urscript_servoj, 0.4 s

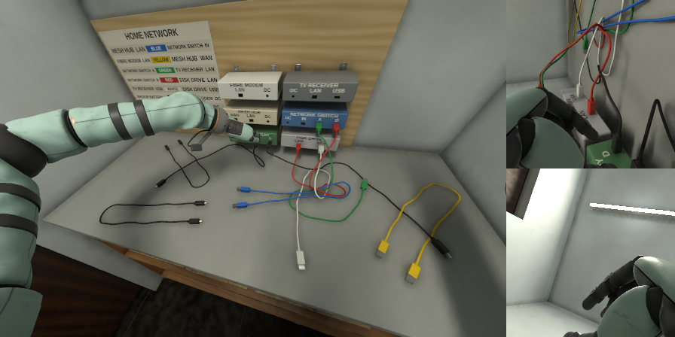R joints 105 28 4 97 -116 35 134, 472 -48 663, 60 71 36, -62 13 77, 16, tips 13 20 104, 13 60 105, 6 36 62. L joints 106 78 -85 100 124 -35 -65, 650 177 115, 67 -4 -74, 8 100 1, 16, tips 13 -20 104, 13 -60 105, 5 -36 62. Torso joints 115. Base. Head 17 27. Camera 245 27 416, 67 25 -70, 27 -96 -9
servoj([1.8361, 0.4865, 0.0750, 1.6974, -2.0207, 0.6025, 2.3332]) # right
rq_move(206) # right
set_thumb([0.013, 0.020, 0.104]) # right
set_index([0.013, 0.060, 0.105]) # right
set_middle([0.006, 0.036, 0.062]) # right
servoj([1.8426, 1.3641, -1.4804, 1.7466, 2.1632, -0.6035, -1.1338]) # left
rq_move(205) # left
set_thumb([0.013, -0.020, 0.104]) # left
set_index([0.013, -0.060, 0.105]) # left
set_middle([0.005, -0.036, 0.062]) # left
set_torso([0.115])
set_base([0.000, 0.000, 0.0000])
set_head([0.2912, 0.4758])

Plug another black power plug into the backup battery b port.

servoj([1.8369, 0.4870, 0.0752, 1.6987, -2.0236, 0.6034, 2.3362]) # right
rq_move(205) # right
set_middle([0.006, 0.037, 0.061]) # right
servoj([1.8671, 1.3759, -1.4659, 1.7479, 2.1863, -0.6440, -1.1136]) # left
set_thumb([0.012, -0.019, 0.104]) # left
set_base([0.000, 0.000, 0.0003])
